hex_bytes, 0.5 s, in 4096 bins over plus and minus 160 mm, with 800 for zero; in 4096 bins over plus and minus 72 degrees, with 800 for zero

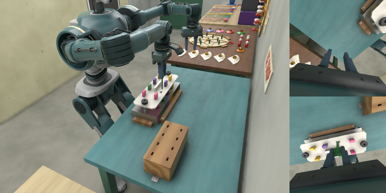R 59 432 803, -1 100 1, -44 1 -90, 21. L 249 433 1118, 0 100 1, -100 0 -4, 38. Base. Camera 627, -3 57 82, 100 5 0

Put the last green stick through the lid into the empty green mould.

7B8807929800800800D71800800800800800800A6C800800800
